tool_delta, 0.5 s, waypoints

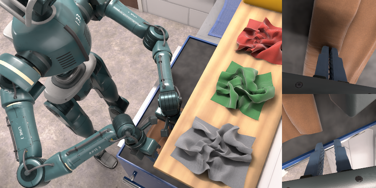R -57 940 280, 40 88 -24, 77 -47 -44, 19. L 10 1001 424, 5 100 -2, -86 6 50, 4. Base. Camera 1417, -10 86 50, 99 12 0

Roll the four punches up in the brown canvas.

R500500500500500500500 L500510502495500500503 B500500500
